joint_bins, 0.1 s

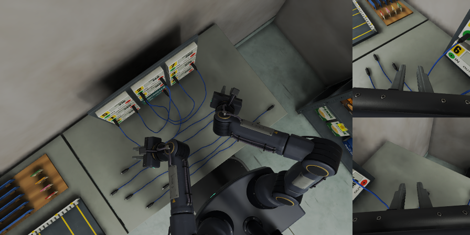R joints -24 22 -2 100 -68 70 103, 519 -240 171, 42 -57 -71, -81 -59 0, 22. L joints -33 29 -10 93 -65 74 97, 534 206 171, 40 62 -68, 77 -63 -12, 22. Torso joints 445. Base. Camera 435 59 1260, 11 -6 -99, -60 -80 -2

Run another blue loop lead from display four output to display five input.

128 132 126 126 131 135 138 52 131 128 124 129 130 128 138 52 128 128 128 128
